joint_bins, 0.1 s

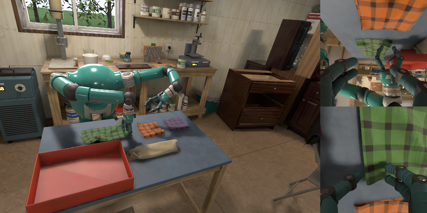R joints 132 18 -82 61 104 -90 -113, 518 123 37, -6 -1 -100, -100 -6 6, 39, tips 0 -29 146, 12 28 147, -12 28 147. L joints 115 111 -84 105 -23 71 9, 450 283 147, 1 -80 -60, 100 2 0, 57, tips 0 38 146, 12 -37 146, -12 -37 147. Torso joints 320. Base. Camera 1376 -113 689, -79 40 -46, 40 91 11

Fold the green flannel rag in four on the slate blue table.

127 128 128 128 127 129 128 80 128 128 128 128 128 128 128 128 128 128 128 128 128 128 128 128 117 128 128 128 128 128 128 128 128 128 128 128 128 128
